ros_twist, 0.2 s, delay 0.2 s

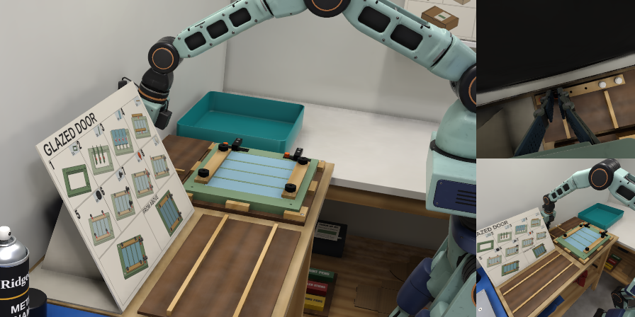R 740 80 882, 28 0 -96, 0 -100 0, 11. Base. Camera 198 1592 1534, 18 -92 -35, -97 -22 9

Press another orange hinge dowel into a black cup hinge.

twist: {linear: {x: -0.039, y: -0.049, z: 0.124}, angular: {x: 0.00, y: 0.00, z: 0.00}}
gripper: {position: 0.000}
cmd_vel: {linear: {x: 0.000, y: 0.000}, angular: {z: 0.00}}
